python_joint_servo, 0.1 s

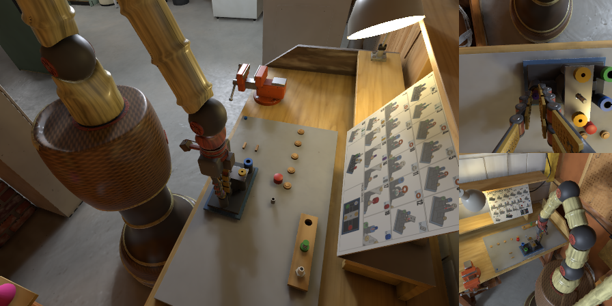R joints 52 11 43 101 1 25 -12, 317 -360 901, 0 0 -100, 64 77 0, 11. Torso joints 291. Base. Camera 244 -775 1522, 17 65 -74, 94 -34 -8
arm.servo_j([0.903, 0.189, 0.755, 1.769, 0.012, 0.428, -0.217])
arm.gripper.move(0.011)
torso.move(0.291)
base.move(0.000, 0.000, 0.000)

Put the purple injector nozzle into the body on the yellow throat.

arm.servo_j([0.904, 0.194, 0.759, 1.767, 0.012, 0.419, -0.218])
arm.gripper.move(0.008)
